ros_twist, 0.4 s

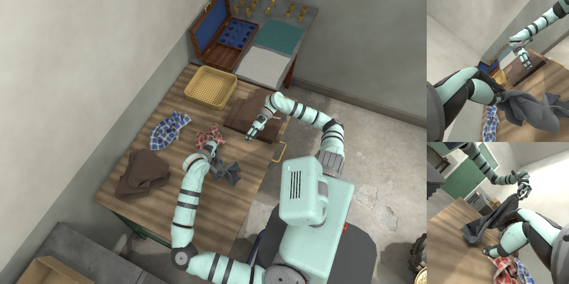R 405 -326 926, 15 55 -82, 22 79 57, 49, tips 13 9 104, 17 70 105, 4 70 105. L 488 -117 1080, 5 -25 -97, -16 95 -26, 0, tips 10 -31 105, 18 -41 105, 2 -41 105. Base. Camera 185 371 2148, 26 -43 -86, -89 -45 -5

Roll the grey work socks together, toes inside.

right_twist: {linear: {x: 0.000, y: 0.000, z: 0.000}, angular: {x: 0.00, y: 0.00, z: 0.00}}
right_gripper: {position: 0.049}
right_thumb: {thumb_x: 0.000, thumb_y: 0.000, thumb_z: 0.000}
right_index: {index_x: 0.000, index_y: 0.000, index_z: 0.000}
right_middle: {middle_x: 0.000, middle_y: 0.000, middle_z: 0.000}
left_twist: {linear: {x: 0.004, y: 0.061, z: -0.063}, angular: {x: 0.00, y: 0.00, z: 0.00}}
left_gripper: {position: 0.000}
left_thumb: {thumb_x: 0.000, thumb_y: 0.000, thumb_z: 0.000}
left_index: {index_x: 0.000, index_y: 0.000, index_z: 0.000}
left_middle: {middle_x: 0.000, middle_y: 0.000, middle_z: 0.000}
cmd_vel: {linear: {x: 0.000, y: 0.000}, angular: {z: 0.000}}
